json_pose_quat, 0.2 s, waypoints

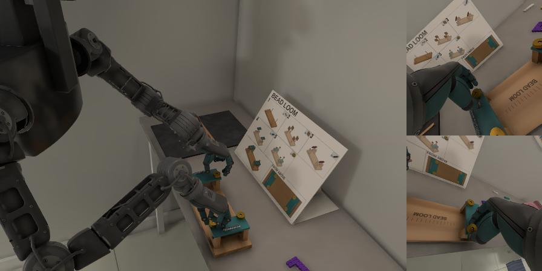R 525 -100 95, 0 1 -100, 100 4 0, 18, tips 15 29 124, 24 62 125, 6 62 125, -10 43 55. L 512 119 97, -1 1 -100, -94 -34 0, 38, tips 15 -20 125, 24 -73 126, 7 -74 126, -10 -40 66. Base. Camera 586 -791 866, -11 82 -56, 99 14 0
{"right": {"position": [0.525, -0.100, 0.095], "rotation": [0.002, -0.691, -0.723, -0.003], "gripper": 0.018, "thumb": [0.015, 0.029, 0.124], "index": [0.024, 0.062, 0.125], "middle": [0.006, 0.062, 0.125], "ring": [-0.010, 0.043, 0.055]}, "left": {"position": [0.512, 0.119, 0.097], "rotation": [0.001, -0.818, 0.576, 0.005], "gripper": 0.038, "thumb": [0.015, -0.020, 0.125], "index": [0.024, -0.073, 0.126], "middle": [0.007, -0.074, 0.126], "ring": [-0.010, -0.040, 0.066]}, "base": [0.000, 0.000, 0.000]}

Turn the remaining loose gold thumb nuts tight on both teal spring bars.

{"right": {"position": [0.526, -0.101, 0.095], "rotation": [0.000, -0.693, -0.721, -0.004], "gripper": 0.003, "thumb": [0.016, 0.044, 0.120], "index": [0.022, 0.053, 0.123], "middle": [0.006, 0.056, 0.123], "ring": [-0.010, 0.042, 0.056]}, "left": {"position": [0.511, 0.118, 0.091], "rotation": [0.000, -0.817, 0.577, 0.004], "gripper": 0.037, "index": [0.024, -0.074, 0.126], "middle": [0.007, -0.073, 0.126]}}
